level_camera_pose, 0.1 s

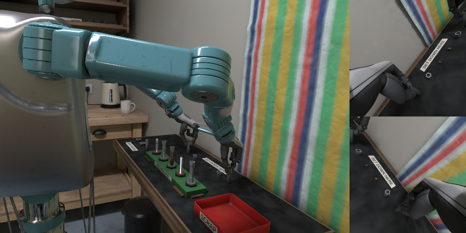R 202 356 842, 0 100 0, 77 0 64, 2, tips 15 36 124, 17 59 125, 6 45 62. L 76 358 1115, 0 100 0, -98 0 -19, 2, tips 16 -34 124, 16 -58 125, 6 -45 62. Base. Camera 422, 1 21 98, 100 -4 0
R551589461500600500577500564002t500500500i500500500m500500500 L519589529500600500402500481002t500500500i500500500m500500500 B500500500

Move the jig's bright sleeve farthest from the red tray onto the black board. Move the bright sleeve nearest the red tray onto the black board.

R551590460500600500577500564000t501510497i501491497m500500501 L519590529500600500402500481000t501491497i502509497m500501501
